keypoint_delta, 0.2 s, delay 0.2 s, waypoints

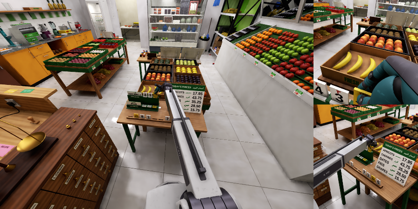R -15 653 882, -53 84 10, 13 -4 99, 1, tips 15 39 122, 24 56 121, 6 55 123, -8 29 65, -17 31 57. Base. Camera 838, 0 68 73, 100 0 0

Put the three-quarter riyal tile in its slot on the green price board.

R501510502499500500497500492t501508497i499496499m500496498r500500499l500499502 B500500500
